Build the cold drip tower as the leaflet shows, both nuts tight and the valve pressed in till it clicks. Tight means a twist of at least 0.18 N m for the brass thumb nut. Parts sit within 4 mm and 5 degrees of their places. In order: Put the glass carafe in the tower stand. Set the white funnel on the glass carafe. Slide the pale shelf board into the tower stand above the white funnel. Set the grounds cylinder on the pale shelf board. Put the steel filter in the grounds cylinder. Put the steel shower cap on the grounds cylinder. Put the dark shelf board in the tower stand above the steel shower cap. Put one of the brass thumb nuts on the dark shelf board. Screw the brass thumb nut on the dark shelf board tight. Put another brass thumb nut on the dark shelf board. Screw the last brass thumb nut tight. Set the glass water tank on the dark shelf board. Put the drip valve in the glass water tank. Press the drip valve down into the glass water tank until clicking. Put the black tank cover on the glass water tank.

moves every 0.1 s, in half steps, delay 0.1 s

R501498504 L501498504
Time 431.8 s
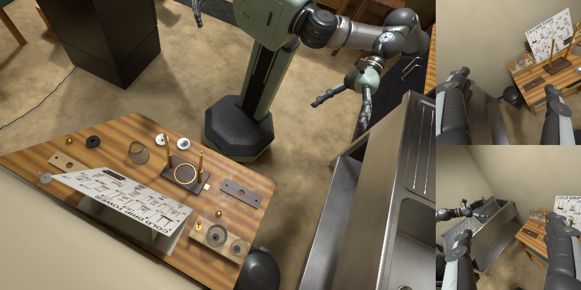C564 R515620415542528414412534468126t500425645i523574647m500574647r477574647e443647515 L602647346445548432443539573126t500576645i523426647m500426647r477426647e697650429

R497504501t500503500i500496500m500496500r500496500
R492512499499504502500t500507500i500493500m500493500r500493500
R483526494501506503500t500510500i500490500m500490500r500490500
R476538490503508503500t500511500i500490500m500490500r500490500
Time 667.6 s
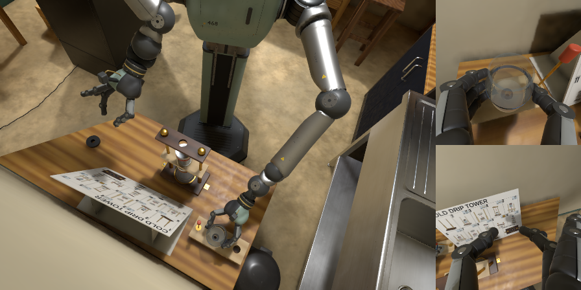C564 R437665347451569447425497566036t500473645i523599632m500526646r477603629e428565413 L522742275442555439428500569070t500545645i523459647m500458647r477460647e603650358

L502438505499502502500
L507420515499506502500
L512408527500510500500t500481498m500512499
L512402540500510500500e548420508
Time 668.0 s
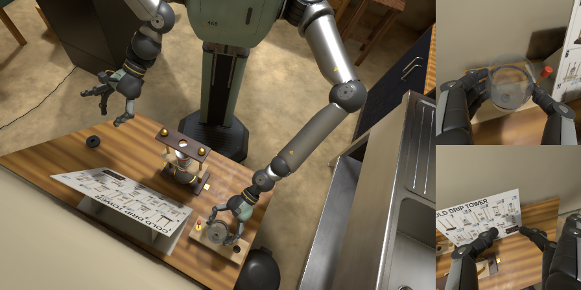C564 R437665347451569447425497566036t500473645i523599632m500526646r477603629e428565413 L523727277440554441430500571070t500545645i523459647m500458647r477460647e609640357

L504402550500510500500
L488402553500510500500
L473404552500512500500
L459406551500510500500
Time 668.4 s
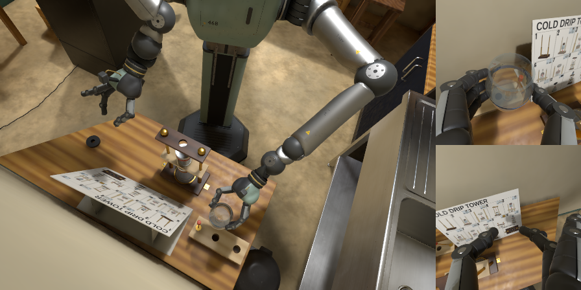C564 R438665347451569447425497566036t500473645i523599632m500526646r477603629e428565413 L522706287436554445435500576070t500545645i523460647m500458647r477460647e620624360

L451410551500510500500
L446410551500510500500
L448412552500510500500e487444506
L451414555500510500500
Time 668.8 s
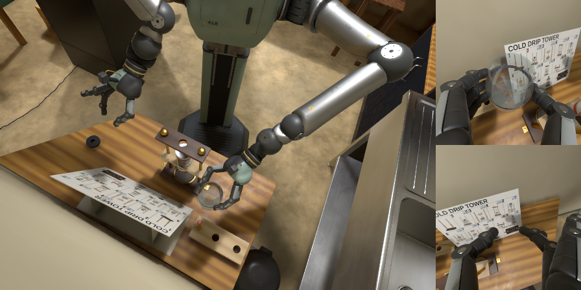C564 R437665347451569447425497566036t500473645i523599632m500526646r477603629e428565413 L512687298433554450440500580070t500545645i523460647m500458647r477460647e622611362

L454418560500508500500
L456422567500510500500
L457430574502510501500
L460446584502510501500
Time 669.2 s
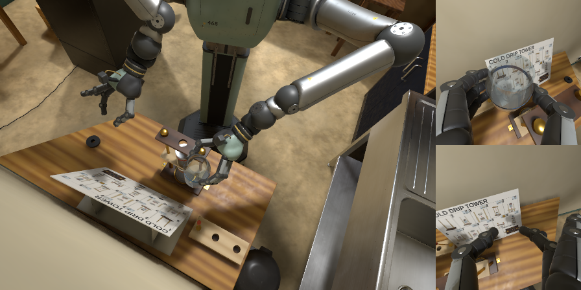C564 R437665347451569447425497566036t500473645i523599632m500526646r477603629e428565413 L502670312429554455446500584070t500545645i523460647m500458647r477460647e620600365

L463464589500510500500e485468507
L470484587500510500500e484478503
L478498577500508500500e487490500
L487508563500506500500e491500497
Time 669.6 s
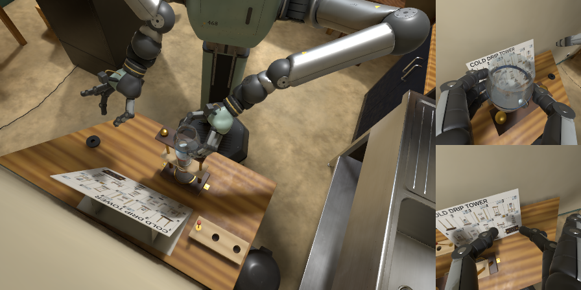C564 R437665347451569447425497566036t500473645i523599632m500526646r477603629e428565413 L495664331426554460452500588070t500545645i523460647m500458647r477460647e617593367

L492512548500506500500e493504495
L497510533e496506494
L499508521500502500500e498506495
Le499504497
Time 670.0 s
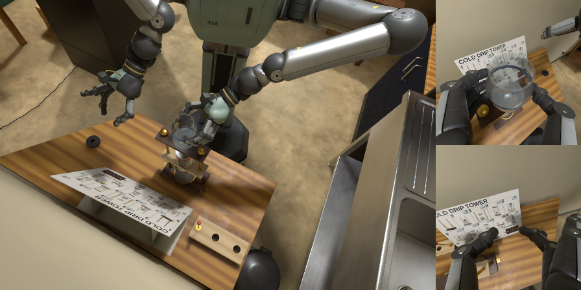C564 R437665347451569447425497566036t500473645i523599632m500526646r477603629e428565413 L493667340425554462455500589070t500545645i523460647m500458647r477460647e616593366

L501500504
hold
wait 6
L496502501
L490506499501500498500
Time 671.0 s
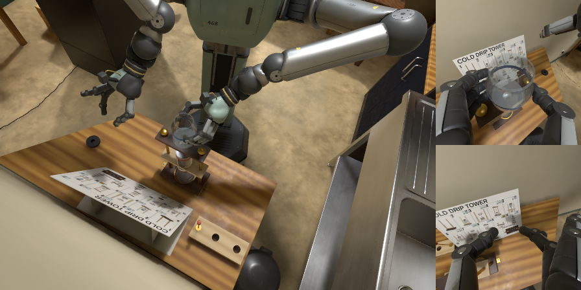C564 R437665347451569447425497566036t500473645i523599632m500526646r477603629e428565413 L493667340425555463455500589070t500545645i523460647m500458647r477460647e616593366

L491510501
L497514503
L501518503498500499500
L501520503
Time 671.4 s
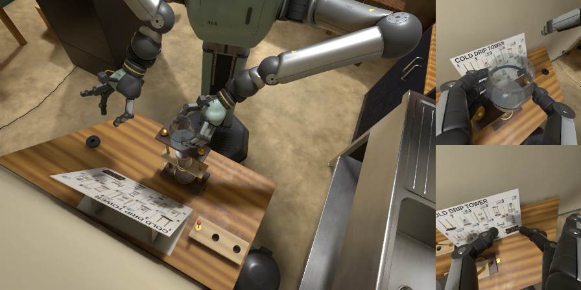C564 R437665347451569447425497566036t500473645i523599632m500526646r477603629e428565413 L491671340426555463455500589070t500545645i523460647m500458647r477460647e613594364

L501520503
L502520501
L501514503
L501508503
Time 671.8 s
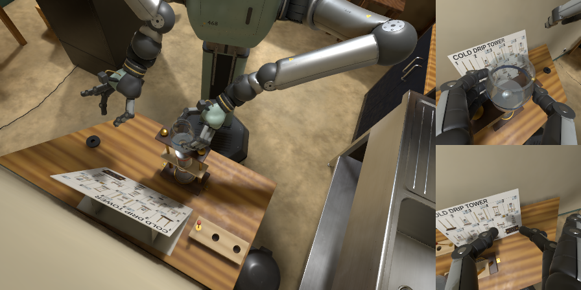C564 R437665347451569447425497566036t500473645i523599632m500526646r477603629e428565413 L491675339426555462455501589070t500545645i523460647m500458647r477460647e613598363

hold
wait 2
L501504503t500482498i500511499m500511499r500505500
Lt500489501i500505501m500505501r500499502
Lt500504504i500495502m500491503r500479502
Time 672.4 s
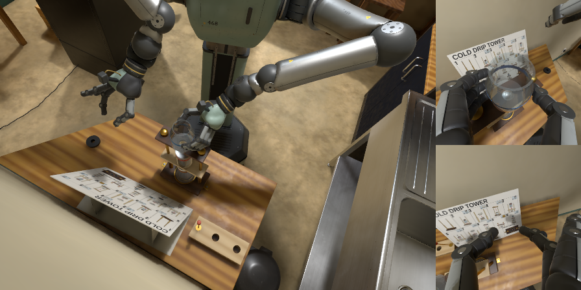C564 R437665347451569447425497566036t500473645i523599632m500526646r477603629e428565413 L491675339425555462455501590070t500545645i523459647m500458647r477460647e613598362

Lt500521503i500478502m500481502r500459496
Lt500529499i500473500m500471499r500445483
Lt500523498r500464486
Lt500515497i500488498m500486497r500481489
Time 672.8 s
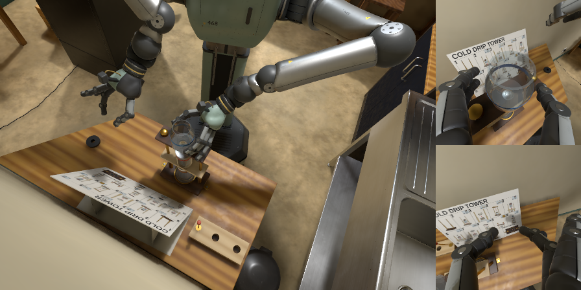C564 R437665347451569447425497566036t500473645i523599632m500526646r477603629e428565413 L491676339426555463455501590112t500565648i523437649m500435649r477414641e613599362

Li500492498r500489492
Lt500504498
L503498503t500500499i500500499m500501500
L511498506t500496499i500505500m500505500
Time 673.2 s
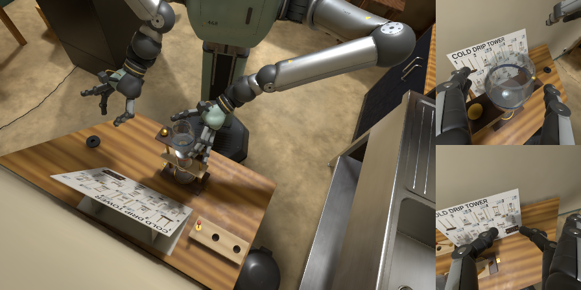C564 R437665347451569447425497566036t500473645i523599632m500526646r477603629e428565413 L491676340426555462455501590126t500574646i523427647m500427647r477398630e612599362

L521498507500498500500t500493500i500509500m500508500r500499499
L538498511500494500500t500491500i500510500m500510500e528496512
L554502515500492500500t500490500i500511500m500510500e545500518
L571512510499490502500t500491499i500511499m500511499e560514523
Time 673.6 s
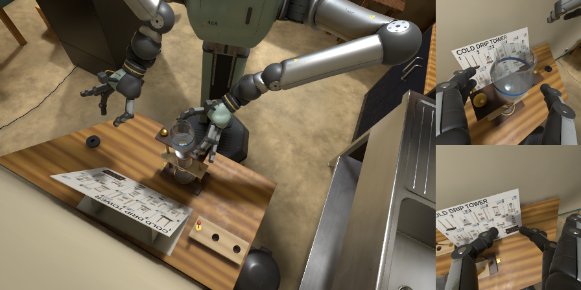C564 R437665347451569447425497566036t500473645i523599632m500526646r477603629e428565413 L497676341427555460453501588112t500566646i523438647m500437647r477399630e616598364

L582526501498488499500t500493499i500511499m500511499
L586542490498484499500t500494500i500511500m500511500
L580556477500482500500t500494500i500511500m500510500e572580523
L567566464499482502500t500492500i500511500m500511500
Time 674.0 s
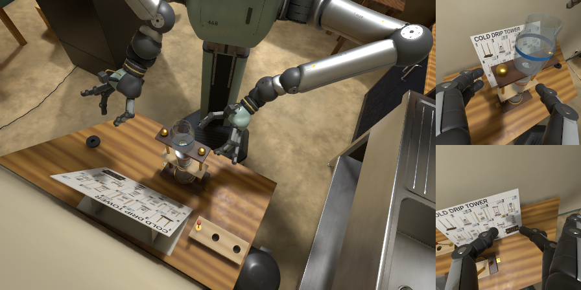C564 R438665347451569447425497566036t500473645i523599632m500526646r477603629e428565413 L515683340431555452444501583091t500558645i523451646m500450646r477399630e631604369

L555574451499482502500t500491500i500511500m500511500e520556505
L537572441498482499500t500490500i500512500m500512500e484520484
L520566429498482499500t500490499i500512500m500512500e464512471
L503558418498482499500t500490500i500512500m500512500e451522464
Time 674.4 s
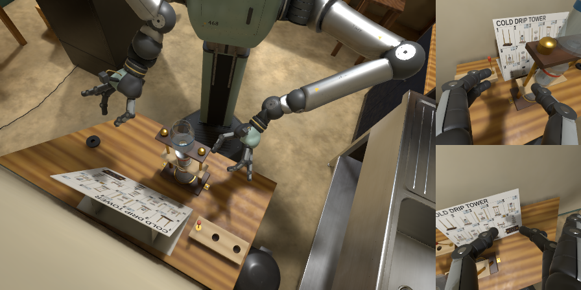C564 R438664347451569447425497566036t500473645i523599632m500526646r477603629e428565413 L526699327438554443433501574069t500549645i523464647m500463647r477399630e637616370

L489552416497482501500t500491500i500510500m500512500e445530462
L475546419497482501500t500490500i500505500m500505500
L464542426498482499500t500489500i500504500m500505500
L460536438500484500500t500488500
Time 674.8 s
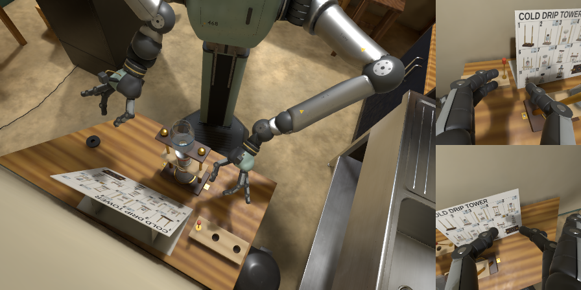C564 R438665347451569447425497566036t500473645i523599632m500526646r477603629e428565413 L522711308446553435424502565047t500539645i523475646m500474647r477399630e625622363

L461530448500488500500t500488500
L468524459498490499500t500496499i500504499m500504499r500499499
L475518468498492499500t500499500i500501500m500501500
L484508480499494502500t500498500
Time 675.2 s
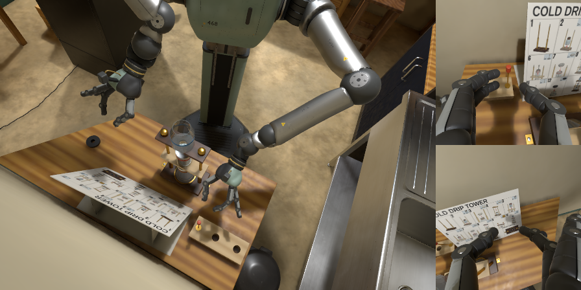C564 R437665347451569447425497566036t500473645i523599632m500526646r477603629e428565413 L515717298451553431419502559034t500529645i523477646m500477646r477399630e612629357

L491504490t500495499i500502500m500502500
L497502497t500488497i500507498m500507498r500501501
Lt500498500i500499500m500499500r500498498
hold
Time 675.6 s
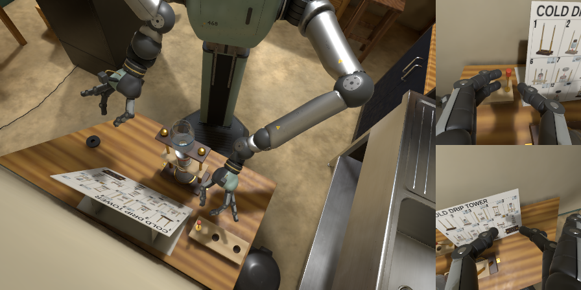C564 R437665347451569447425497566036t500473645i523599632m500526646r477603629e428565413 L513719295453553429418502557024t500523644i523481645m500481645r477400631e608631356

hold
L497502497r500497497
L491506489
L486512480
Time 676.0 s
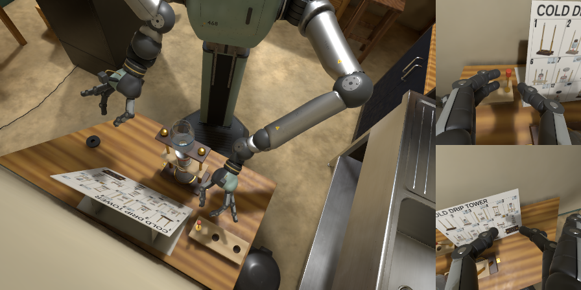C564 R437665347451569447425497566036t500473645i523599632m500526646r477603629e428565413 L512719294453553429418502557030t500525645i523477646m500477646r477400631e608632356

L481518474
L480518472
L481518474
L484516478
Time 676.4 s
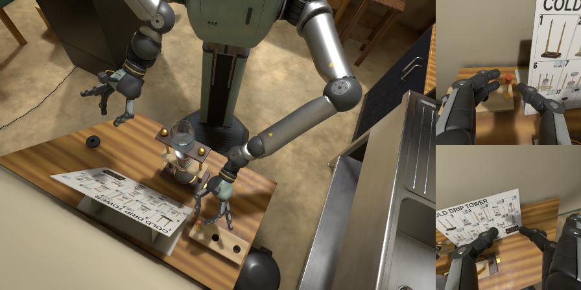C564 R437665347451569447425497566036t500473645i523599632m500526646r477603629e428565413 L508724288453553430418502557031t500525645i523477646m500477646r477400631e602635355

L489512483
L493506489499498497500
L496502494
L498500499500500500500
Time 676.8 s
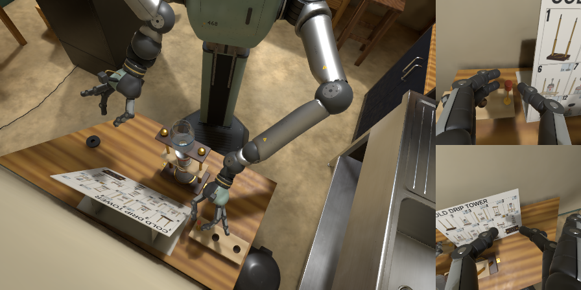C564 R437665347451569447425497566036t500473645i523599632m500526646r477603629e428565413 L505726284453553429417503556031t500525645i523477646m500477646r477400631e597638355

hold
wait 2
Lt500497500i500503500m500503500r500498498
L501498503498500499500t500495500i500504500m500504500
Lm500504500
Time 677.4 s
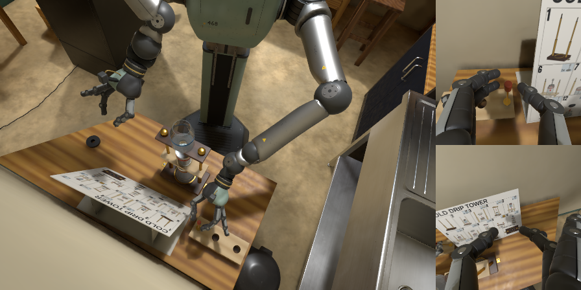C564 R437665347451569447425497566036t500473645i523599632m500526646r477603629e428565413 L505727284453553429417502556030t500525645i523477646m500477646r477400631e597638355

Lt500495500i500504500m500504500
Lt500495500i500504500m500504500r500497497
L500498500502500501500t500495500i500504500m500504500
Lt500495500i500504500m500504500
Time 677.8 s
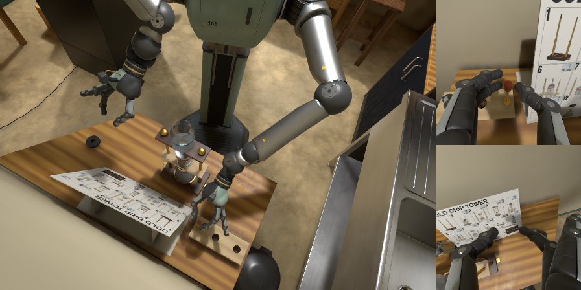C564 R437665347451569447425497566036t500473645i523599632m500526646r477603629e428565413 L505727284453553429417503556020t500519645i523482646m500482646r477401632e597639355

L501498503t500495500i500504500m500504500
Lt500495500i500504500m500504500
Lt500500501i500504500m500499500
L501496503t500497499i500501500m500503499r500497497
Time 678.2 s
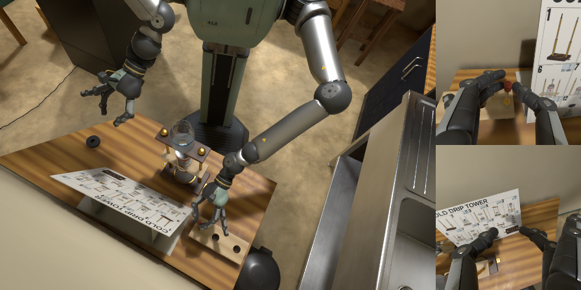C564 R437665347451569447425497566036t500473645i523599632m500526646r477603629e428565413 L505727284453553429417502556012t500515645i523487646m500485647r477401632e597638355

L501488503t500493496i500504498m500507497r500499499
L502474501t500488494i500506497m500511496r500503502
L502458501i500506497r500505504
L499446504t500490496i500505498m500512496r500505504
